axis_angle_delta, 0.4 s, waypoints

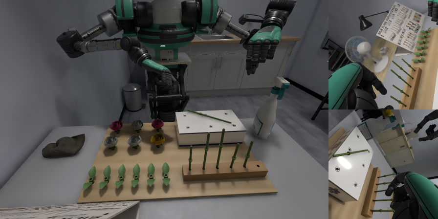R 444 -63 1003, 48 0 -88, 21 97 11, 29, tips 17 17 107, 16 78 109, 6 44 75, -10 40 66, -22 39 60. L 504 225 1103, 22 -9 -97, -63 74 -22, 11, tips 15 -28 124, 15 -65 125, 6 -43 74, -10 -40 66, -21 -39 59. Base. Camera 961 -97 1272, -84 6 -54, 9 100 -3

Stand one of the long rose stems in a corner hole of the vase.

right position: -0.5 3.8 -1.7; rotation: 0.23 0.17 -0.96 21.6; gripper: 1.1; thumb: 0.1 1.4 -0.1; index: 0.1 -1.3 -0.1; middle: 0.0 0.0 0.0; ring: 0.0 0.0 0.0; little: 0.0 0.0 0.0
left position: 0.7 -0.2 0.6; rotation: -0.07 -0.47 -0.88 20.8; gripper: 1.1; thumb: 0.0 -0.1 0.0; index: 0.0 0.0 0.0; middle: 0.0 0.0 0.0; ring: 0.0 0.0 -0.1; little: 0.0 0.0 0.0
base: 0.0 0.0 0.0
